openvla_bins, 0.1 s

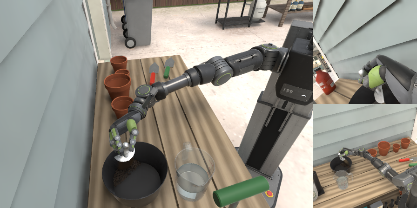R -91 128 591, 25 83 -49, -95 10 -31, 13, tips 17 34 113, 25 64 113, 7 62 114, -11 60 111, -28 61 99. Camera 1558, -2 -76 -65

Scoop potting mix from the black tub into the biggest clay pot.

128 128 128 128 128 128 1 128 128 128 128 128 128 128 128 128 128 128 128 128 128 128
